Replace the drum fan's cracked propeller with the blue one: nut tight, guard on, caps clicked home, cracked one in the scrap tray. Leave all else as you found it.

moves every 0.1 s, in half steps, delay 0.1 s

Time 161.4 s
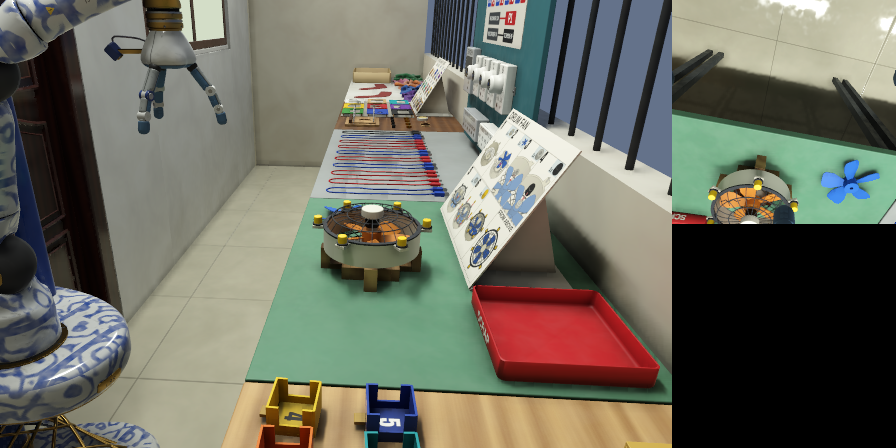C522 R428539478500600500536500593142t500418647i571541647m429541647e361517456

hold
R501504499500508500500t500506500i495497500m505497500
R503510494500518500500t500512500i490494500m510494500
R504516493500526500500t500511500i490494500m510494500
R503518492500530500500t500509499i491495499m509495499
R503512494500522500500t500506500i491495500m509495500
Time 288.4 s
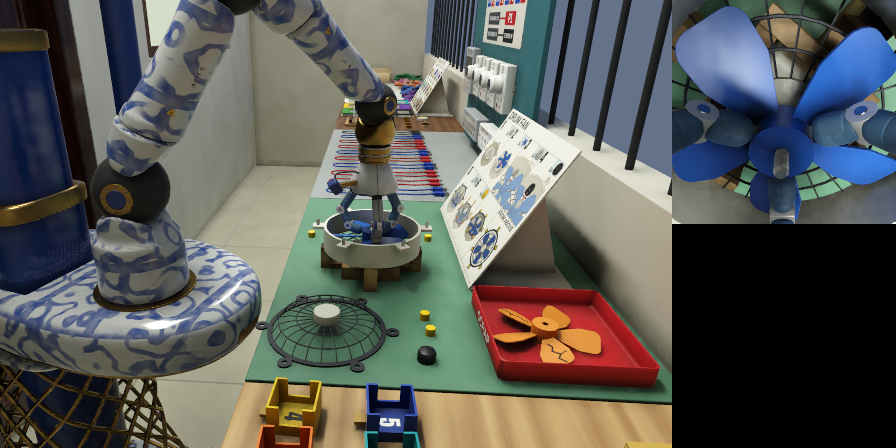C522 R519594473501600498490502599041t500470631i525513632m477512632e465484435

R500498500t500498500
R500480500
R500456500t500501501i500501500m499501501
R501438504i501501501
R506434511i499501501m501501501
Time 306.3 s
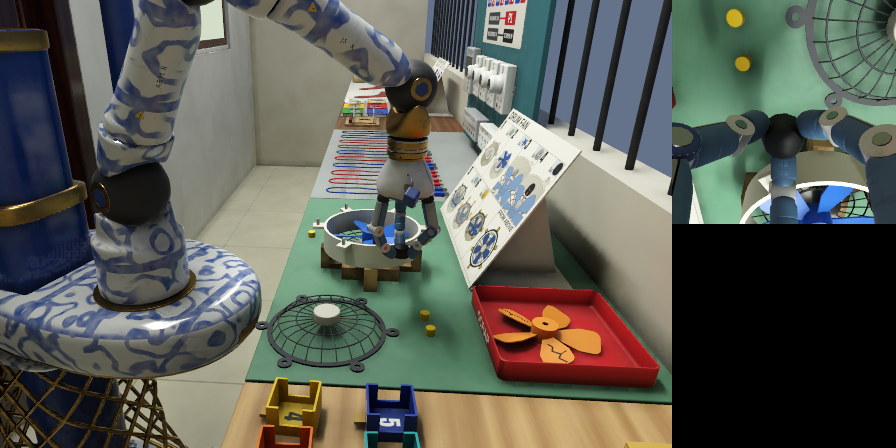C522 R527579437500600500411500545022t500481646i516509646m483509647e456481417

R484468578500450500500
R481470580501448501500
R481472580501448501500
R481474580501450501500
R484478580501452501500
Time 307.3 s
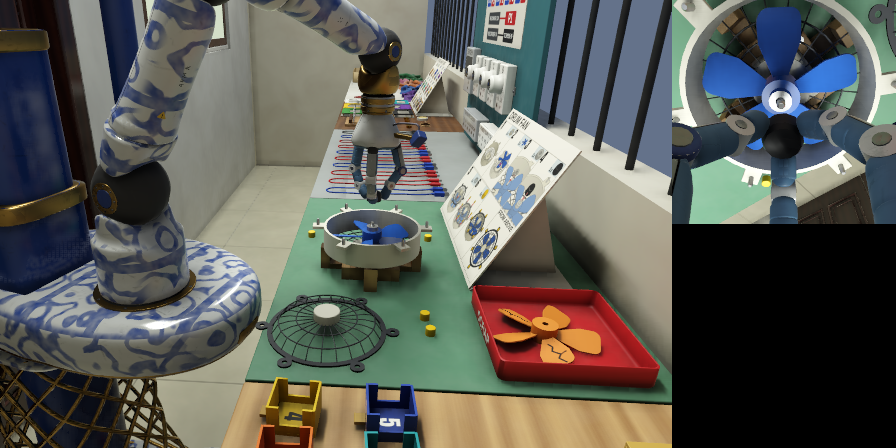C522 R519574473499600499405499468022t500481646i516509646m483509647e461482424

hold
R500500500501500499500
hold
hold
R499522499
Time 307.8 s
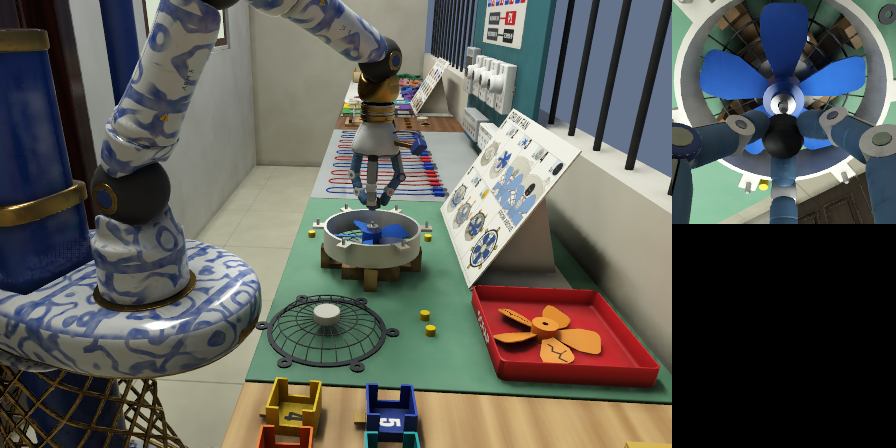C522 R519575473500600500406500467022t500481646i516509646m483509647e462482424

R499542499
R500544500
R500532500
R499516501
R500506500
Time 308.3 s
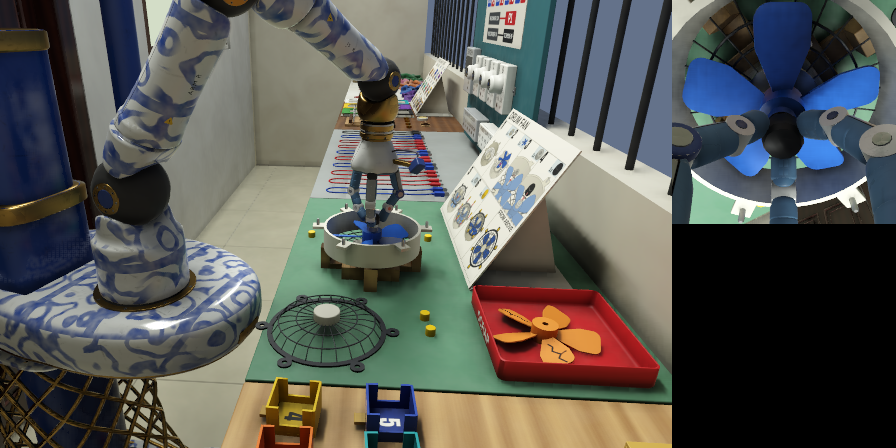C522 R519584473499600500406499467022t500481646i516509646m483509647e466484423

hold
hold
R500500500500508500500t500509496i489495495m512493493
R500502500499544499500i488494494m514492493
R500502500499584499500t500510496i487494494
R500500500500606500500
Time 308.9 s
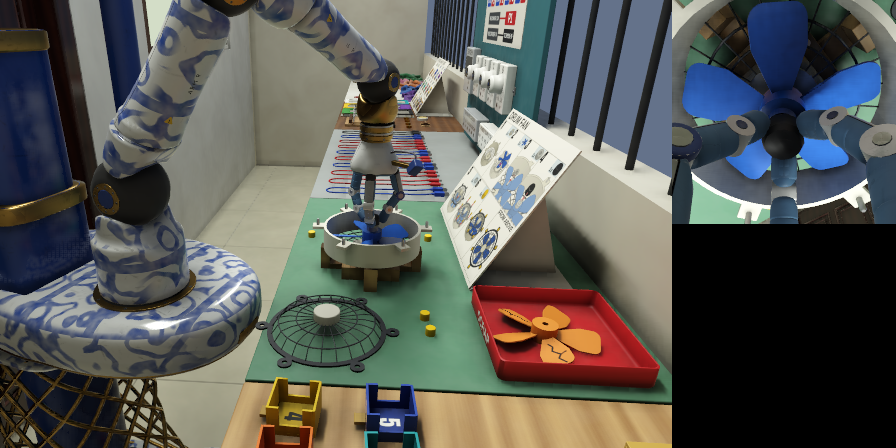C522 R519584473500600500401500488021t500481646i516509646m484510646e464483426

R501500499500612500500
R501502499500614500500
R500502500500614500500
R500500500500614500500
R500502500500612500500
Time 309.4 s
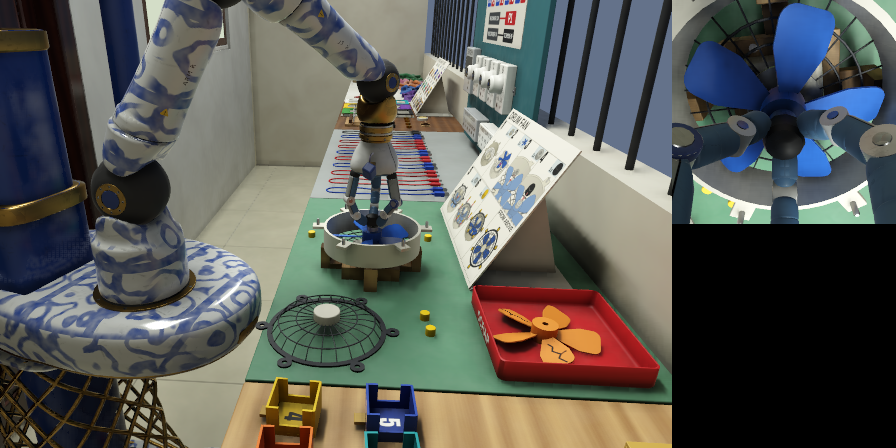C522 R519584473500600500439500579021t500482646i516509646m484510646e461481432

R501502499500614500500
R501502499500614500500
R501502499500614500500
R501502499500614500500
R501502499500614500500i486495494m512490493
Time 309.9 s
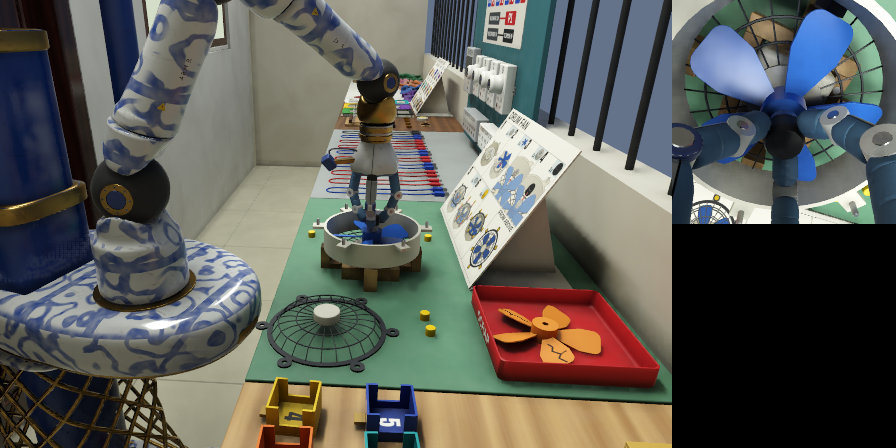C522 R519584473500600500537500593021t500482646i517509646m484510646e458480436

R501502499500614500500
R501502499500614500500
R501502499500612500500
R501502499500614500500
R501502499500614500500
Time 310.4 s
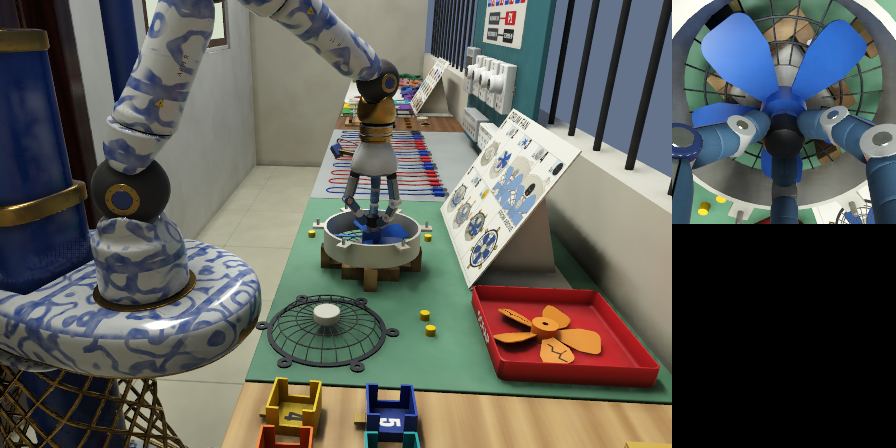C522 R519584473500600500599500515021t500481646i516509646m484509646e456480440

R500502497500614500500
R500502497500616500500
R500502497499614501500
R500502497499614501500
R499502499500614500500
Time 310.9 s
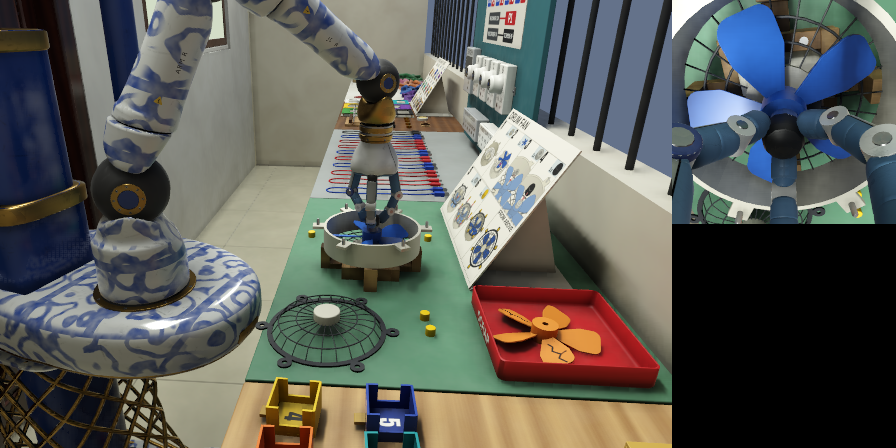C522 R519584473500600500563500422021t500481646i516509646m484509646e455480444

R499502499500614500500
R499502499500614500500
R500502500500614500500
R499502499500614500500
R500502500499604501500
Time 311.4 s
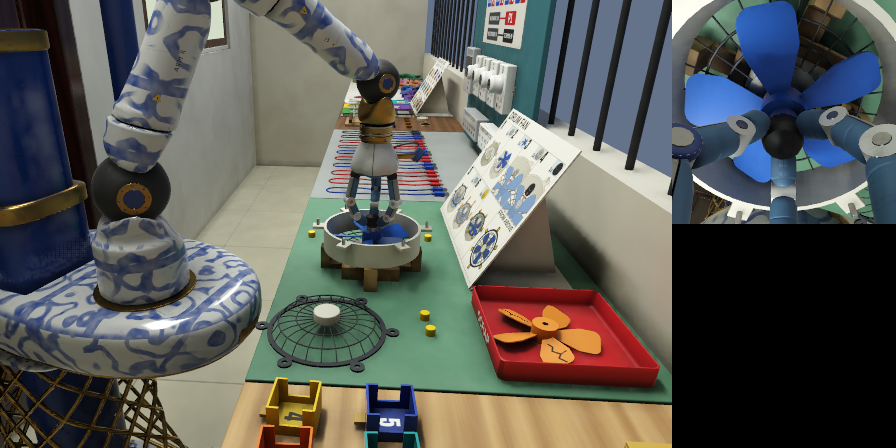C522 R519584473500600500464500407021t500481646i516509646m483509646e453480446

R500502500499568501500
R500502500500526500500
hold
hold
R500500500500500500500t500507497i490496496m510494495
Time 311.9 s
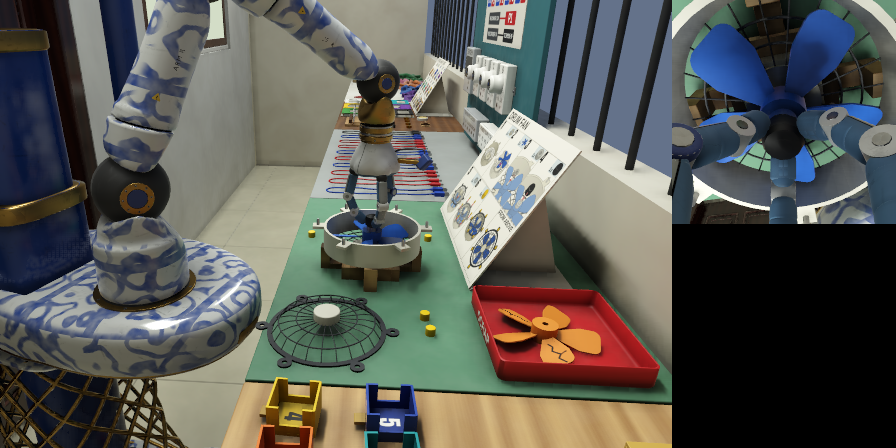C522 R519584473500600500430500429023t500480646i517509647m483510647e453480447

Rt500502499i496499499m504498499
Rt500499500i501500500m499500500
Rt500499500i501501500m499500500
Rt500498500i501501500m498501500
Rt500498500i502501500
Rt500496500i503502500m497502500
Rt500498500
Rt500498500i503502500
hold
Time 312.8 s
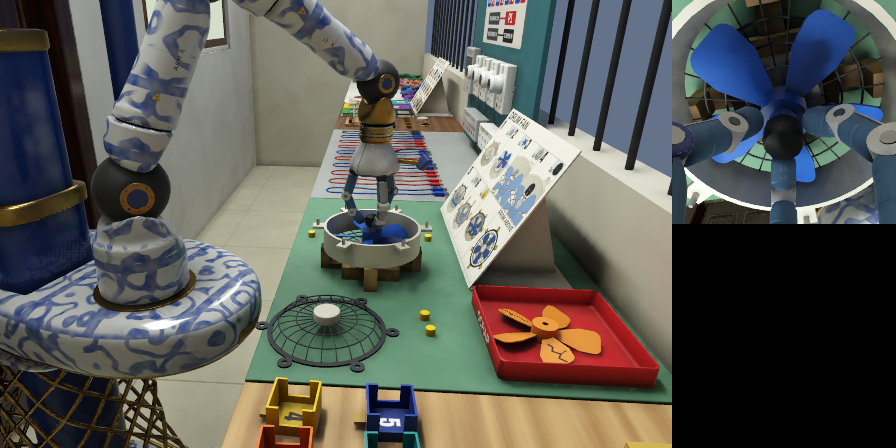C522 R519584473500600500430500429032t500476646i520512647m479512647e453480447

R500500500500492500500t500498500i502502500m498501500
R500500500500448500500t500497500i503502500m497502500
R500500500500404500500
R500500500500382500500
R501498501500378500500
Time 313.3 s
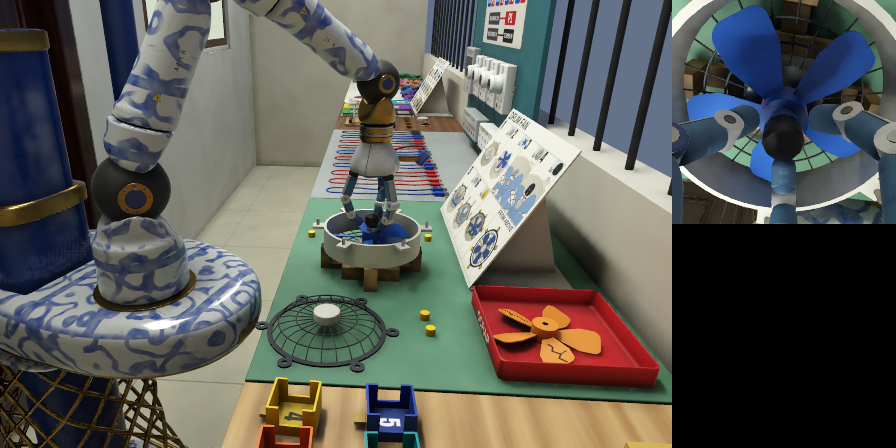C522 R519584473500600500480500402039t500473646i524514647m476514647e454480446

R501498501500376500500
R500498500500378500500
R500498500500378500500
R500498503500378500500
R501498501500376500500
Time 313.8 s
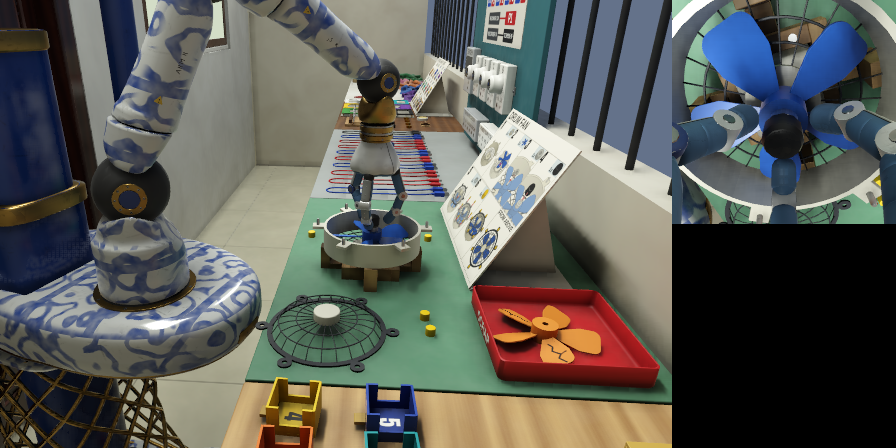C522 R519584473500600500579500439039t500473646i524514647m476514647e456480443

R500500500500376500500
R500500500500378500500
R500500500500378500500
R500498500500378500500
R500500500499378501500
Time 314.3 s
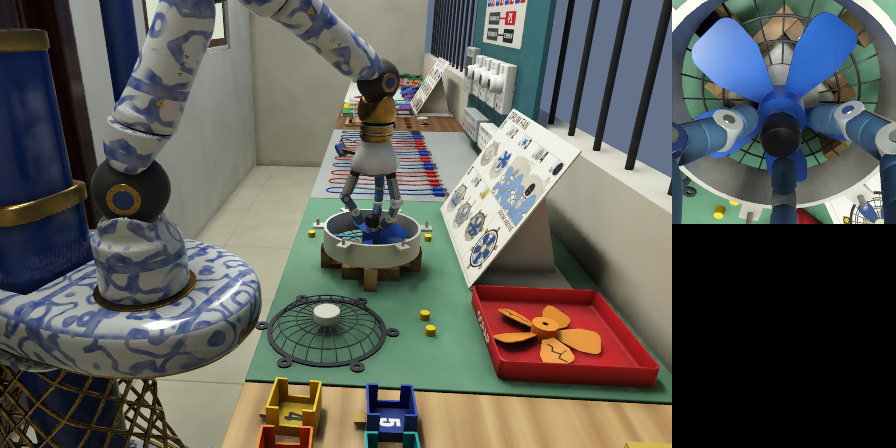C522 R519584473501600500589500546040t500473646i524514647m476514647e457480439

R500500500499378501500
R500500500500378500500t500502500i498499500m502499500
R499500499500376500500t500503499i495497498m505497498
R499500499500376500500t500501500i498499500m502499500
R500500500500378500500t500503499i496497498m505497498
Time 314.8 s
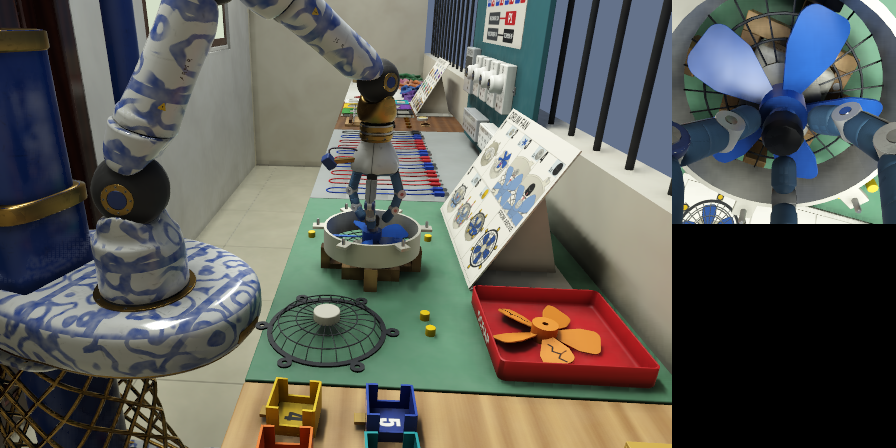C522 R519584473500600500497500600033t500475646i521512646m479512646e459481435

R500500500500378500500t500500501i501500501m499501501
R500500500499378501500
R500500500499376501500i502501501m498501501
R500498500500378500500
R500500500500378500500t500503500i497499500m503498500
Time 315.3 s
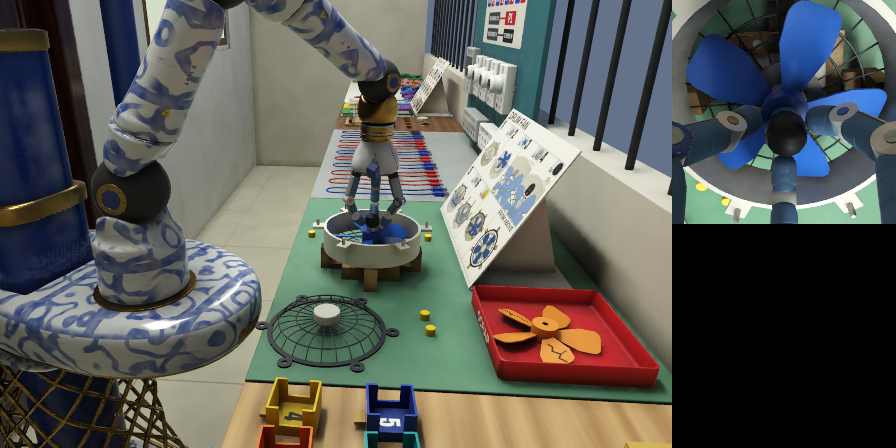C522 R519584473500600500408500540034t500475647i522512647m478513647e463482429

R500500500500382500500t500506500i496498500m505497500
R500500500500390500500i496498500
R499500499500432500500t500506500i496497500m505497500
R500500500500472500500t500506500i500499500m505497500
Rt500501499i499499499m502500499
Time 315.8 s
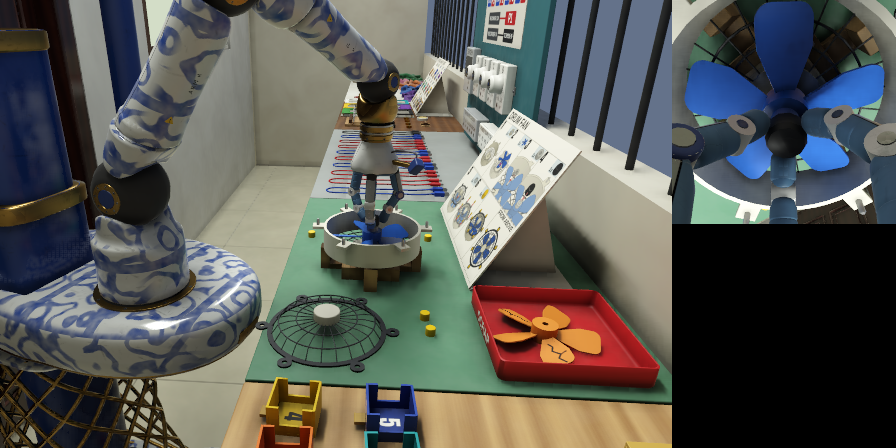C522 R519584473500600499405500467024t500482647i519511647m483509647e466484424

Rt500504498i493496497m507497497
R499500499500510500500t500508496i487493494m511494494
R499500499500548500500i489493495
R500498500500592500500
R500498500500616500500i489494495m511495495
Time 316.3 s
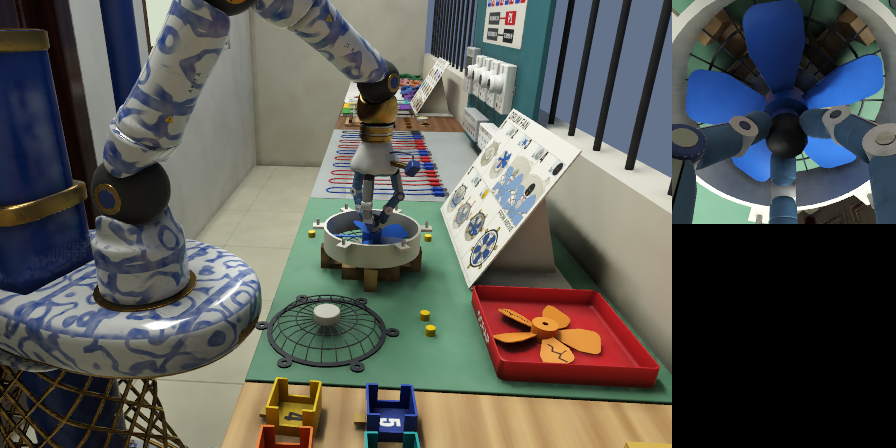C522 R519584473500600499400500501022t500482647i518510647m484509646e464483427

R500498500501620499500t500509496i487494494m512494494
R500498500501624499500t500510495i485493493m513493493
R500498500500622500500
R499498501500624500500
R499498501500622500500
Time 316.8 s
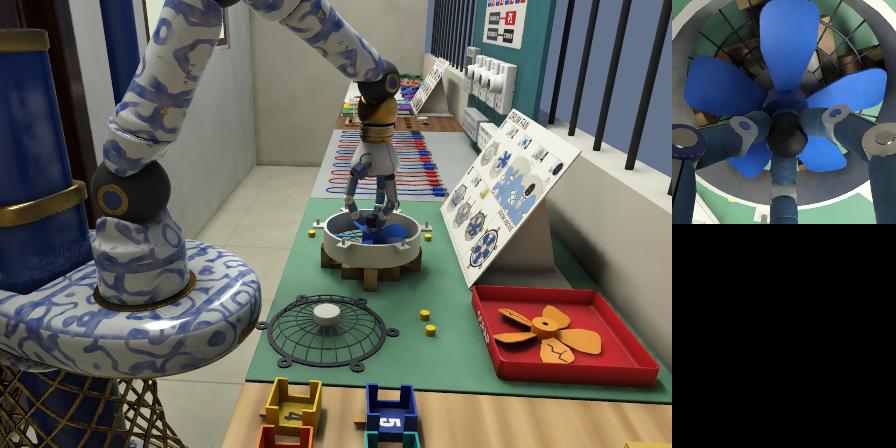C522 R519584473500600500456500590021t500482646i518509646m485509646e460481433

R499498501500624500500
R500498503500624500500
R500498503500624500500
R500498503501620499500t500511495i485495493
R501498501501622499500
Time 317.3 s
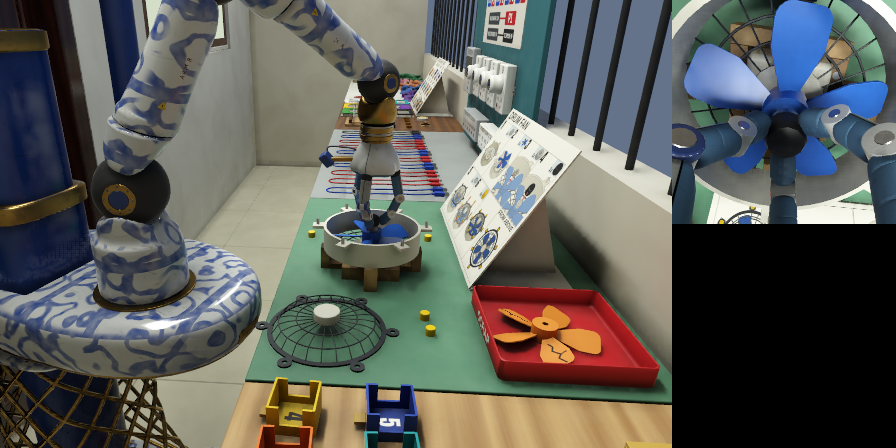C522 R519584473500600500562500578021t500482646i518509646m484508646e458480438

R501498501500622500500
R501498501500624500500
R501498501500624500500
R503498500501622499500
R504498501501624499500
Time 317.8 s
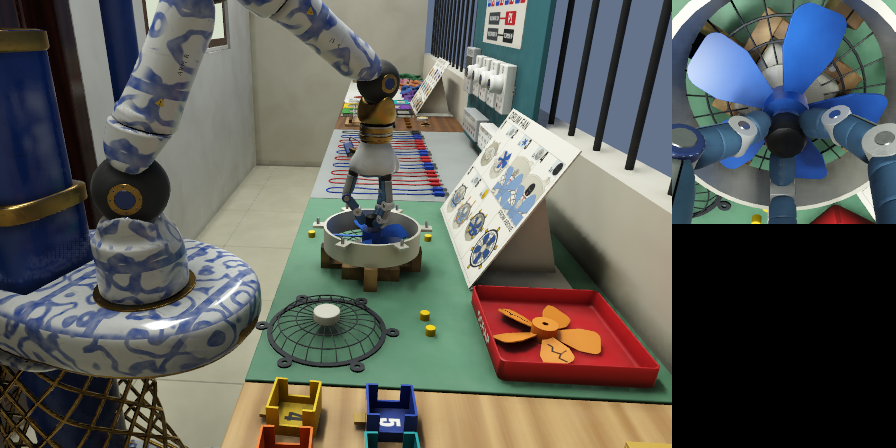C522 R519584473500600500598500478021t500482646i517509646m484508646e456480441

R503498500500622500500
R503498500500622500500
R503498500499622499500
R501498499499624499500
R501498499500624500500
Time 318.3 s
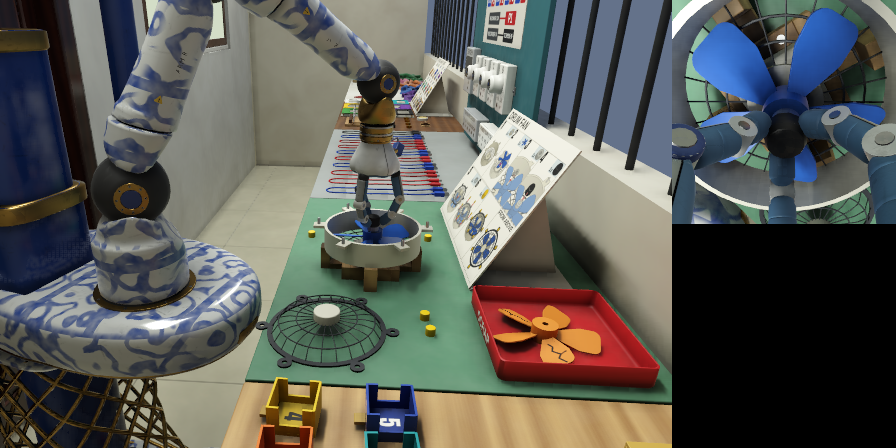C522 R519584474500600500523500403021t500482646i517510646m484508646e455480445

R501498499500624500500t500508496i489495495m510496495
R503498497500622500500t500503499i496498499m503498499
R503498497499614499500t500499500i501500500m499500500
R500498497499572499500t500499500i501501500m499501500
R500498497500528500500t500498500i502501500m499501500
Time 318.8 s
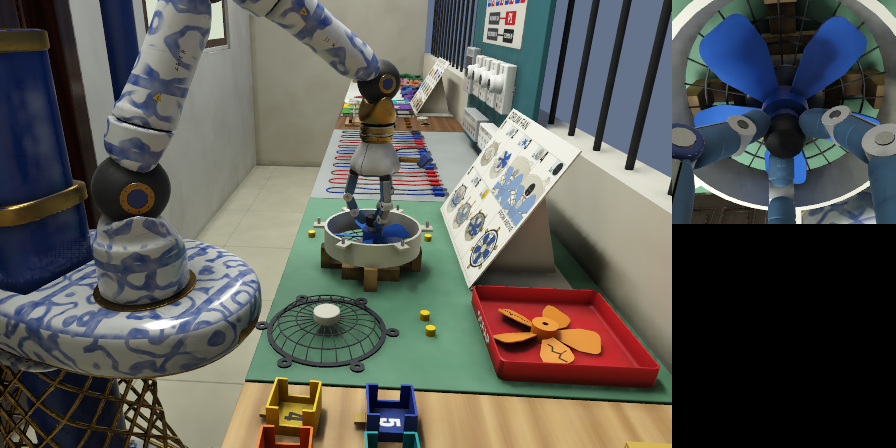C522 R519584473500600500432500427025t500480647i518510647m482509647e453480448

Rt500498500i502502500
Rt500495499i505503500m496503499
Rt500491499i506504500m493506499
R500500500500484500500t500497500i501501500m497503500
R500500500499440501500t500498500i502501500m497503500
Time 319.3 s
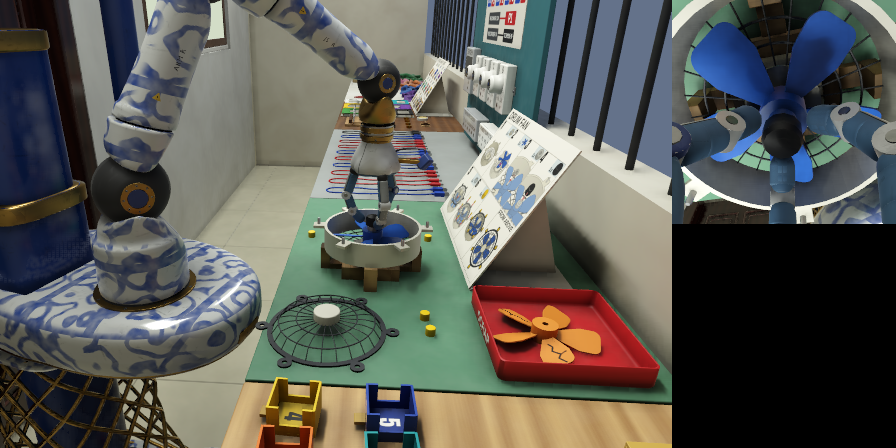C522 R519584473500600500433500426039t500472646i523514647m476513646e453480448

R500500500499398501500m500501500
R499500501500380500500
R499500501501378499500
R500500500500376500500
R501500499500378500500
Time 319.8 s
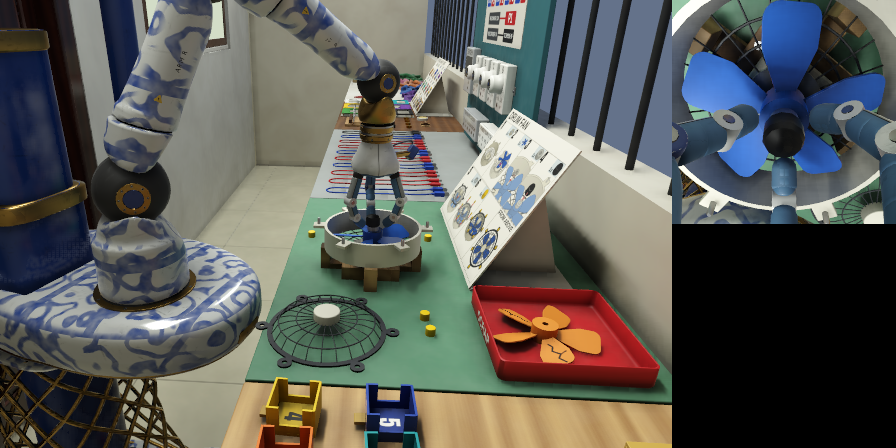C522 R519584473500600499529499404039t500473646i524514647m476514646e455480445

R501500499500378500500
R500498500501378501500
R499498501500378500500
R500500500500378500500
R499500499500376500500
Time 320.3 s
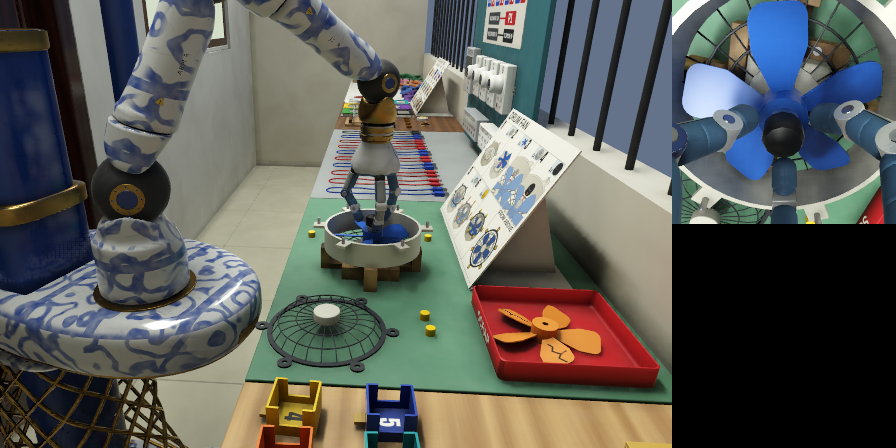C522 R519584473500600500599499484039t500473646i524514647m476514646e456480441

R500500500500376503500
R500500500499378501500
R500500500500378500500
R500500500500376500500
R500500500501376501500i499500500
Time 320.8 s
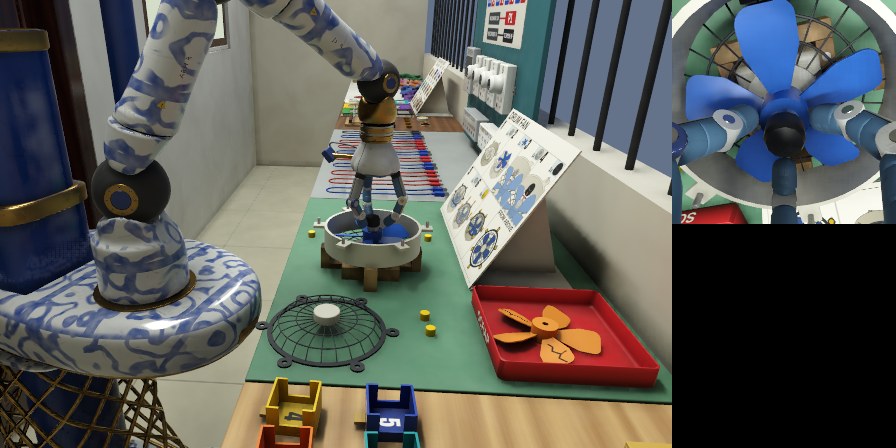C522 R519584473500600500556500583039t500473646i524514647m476514646e458480437

R500500500500378500500t500503499i495497498m504497499
R499498499500378500500t500502500i498499500m502499500
R499498499500378500500t500503499i495497498m504497498
R500500500500378500500t500499501i501501501m499501501
R500500500500378500500t500501500i498499500m502499500
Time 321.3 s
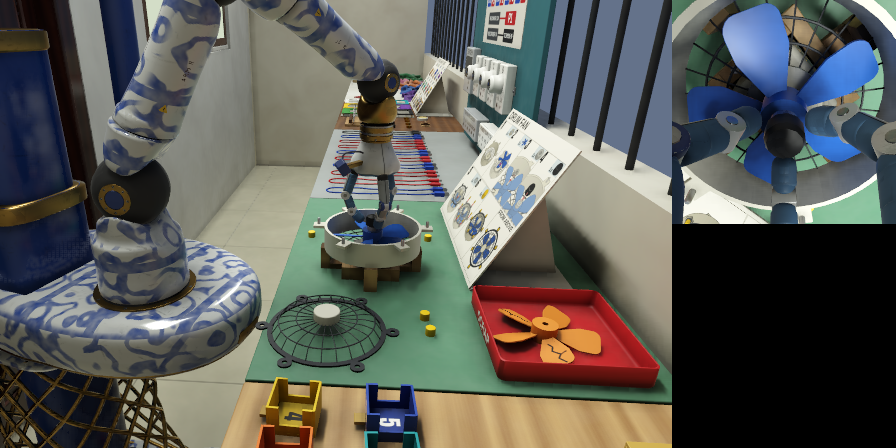C522 R519584473500600500450500587032t500475646i520512645m479512645e461481433

R500500500500376500500t500505499i494496498m507496498
R500500500500376500500t500500501i501501500m499500500
R500500500500378500500t500502501i499499501m501499501
R501500499500382500500t500503501i503501502m497502502
R500500500500396500500t500505500i502501501
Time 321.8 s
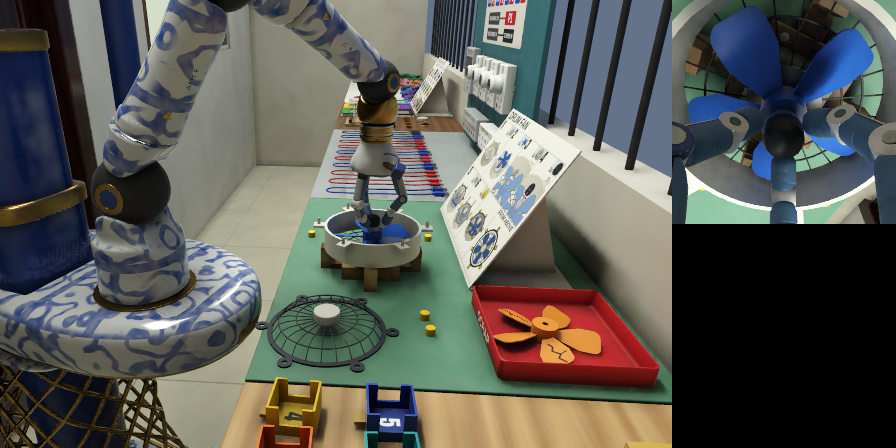C522 R519584473500600500400500494029t500478647i519511647m480511646e465484426

R500500500500440500500t500506500
R500500500500480500500t500505500m499501500
Rt500502499i496498499m504498499
Rt500505497i491495497m509495497
Rt500509495i487492494m513492494
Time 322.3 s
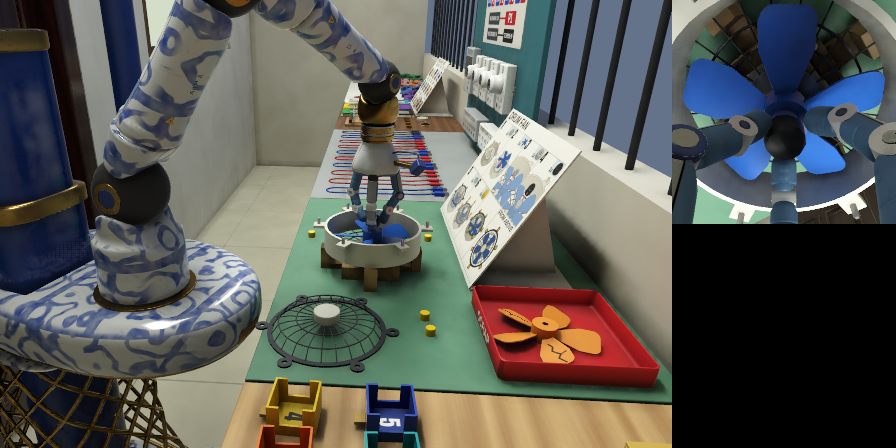C522 R520584473500600500406500467025t500482647i518510646m481511646e466484424

R497498500500526500500t500510495i488493494m513493494
R499498499500572500500t500508496i491495496m510494495
R499498499500606500500t500507497i494497497m507495497
R500498500500618500500t500508496i492496496m508494496
R500498500500622500500t500509496i491495496m509493495
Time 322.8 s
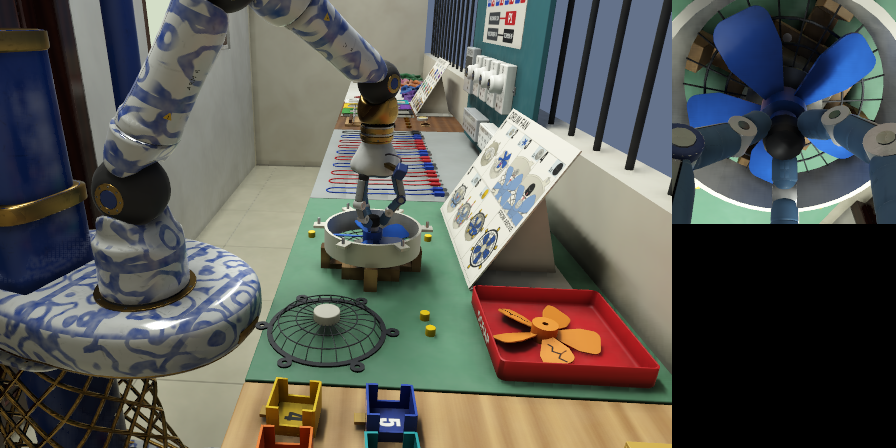C522 R519584473500600500405500532023t500482646i517509645m483511646e463483429

R500498500500622500500t500510495i489495495m510492494
R500498500499622499500
R500498500499624499500
R500498500500622500500i489494495
R500498500500624500500
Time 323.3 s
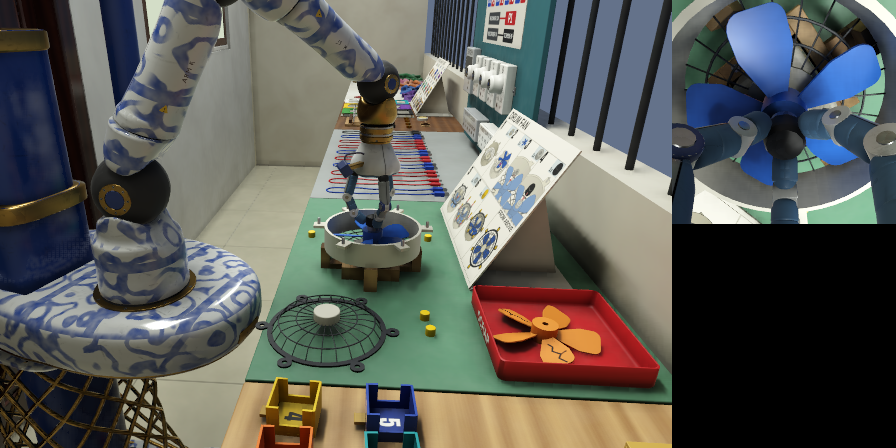C522 R519584473500600500489500599022t500482646i517509645m483511646e460481435

R500498500500622500500
R500498500500622500500
R501498499500624500500m509491495
R501498499500622500500
R501498499499622499500
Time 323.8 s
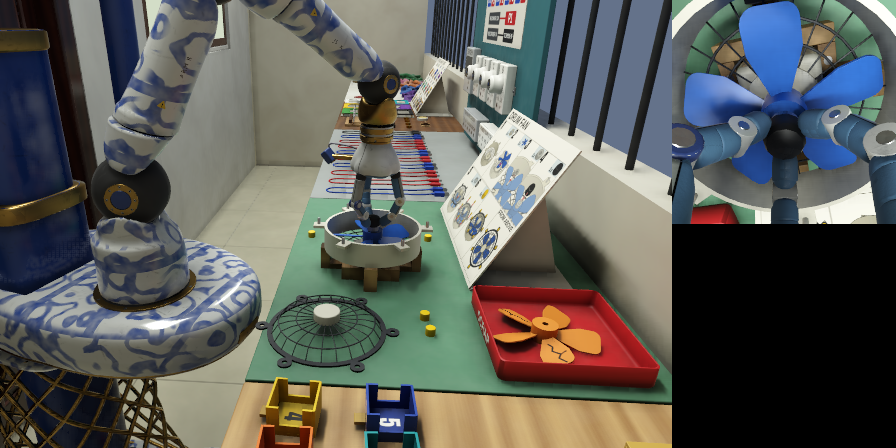C522 R519584473500600500585500553022t500482646i517509646m483510646e458480439

R501498499499622499500
R501498499500622500500
R501498499500622500500
R501498499500622500500
R500498497500624500500t500510496m508491495
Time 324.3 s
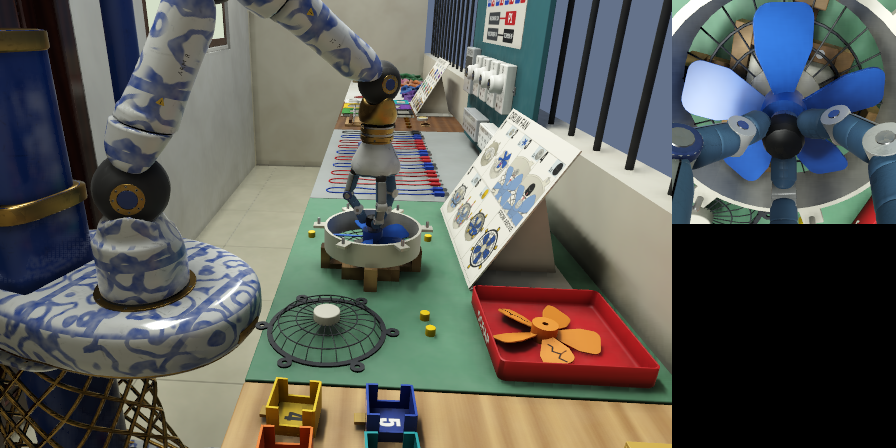C522 R519584473500600500585500447022t500481646i517508645m483509646e456480443

R500498497500622500500
R499498499499622499500
R499498499499622499500
R499498499500624500500
R500498500500624500500t500506498i495498498m504496498
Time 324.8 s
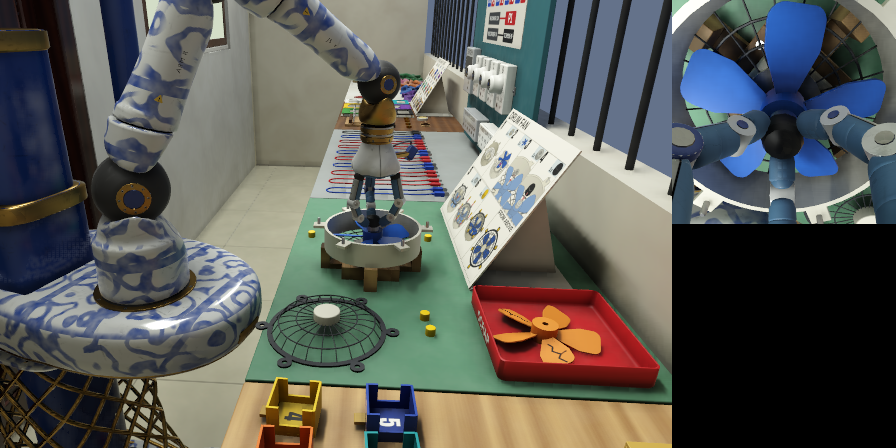C522 R519584473500600500490500401022t500481646i516509645m482509646e454480446

R500498500500622500500t500499500i500499500m501500500
R500498500500596500500i501500500m499500500
R500498500500548500500t500498500i501501500m499500500
R500500500t500498500i502501500m498500500
Rt500497500i502502500m498501500
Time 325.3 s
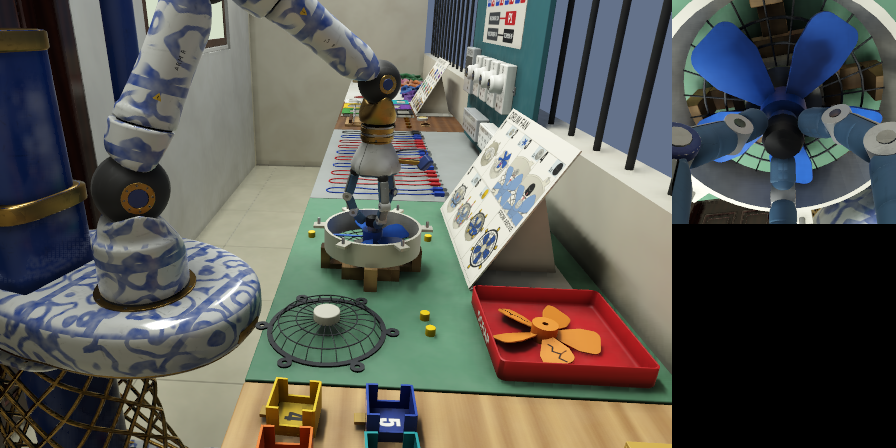C522 R519584473500600500431500428027t500479647i518509646m480510646e454480448

Rt500493500i506504500m493504500
R500500500500496500500t500498500i501502500m499502500
R500498500500460500500t500497500i503503501m497502500
R500498500500414500500i502502501m500501500
R499500499500384500500t500498500
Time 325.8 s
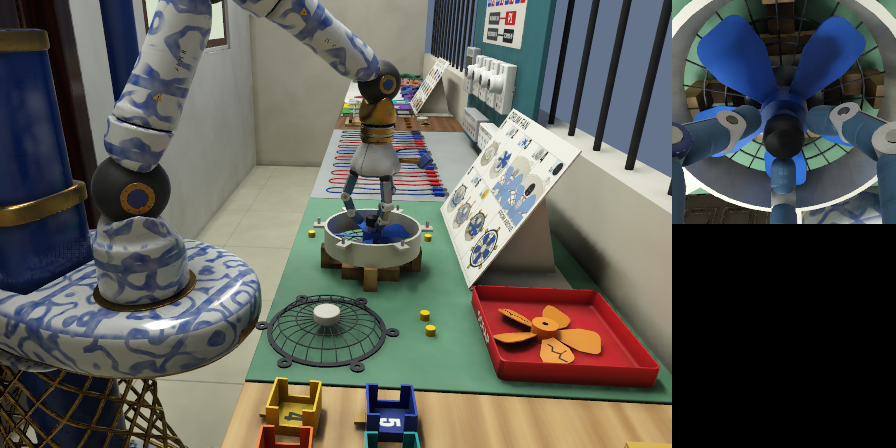C522 R519584473500600500456500410037t500474647i522513646m476513646e454480447

R499500499500378500500
R500498500500378500500
R500498500500378500500
R500500500500376500500
R500500500500378500500
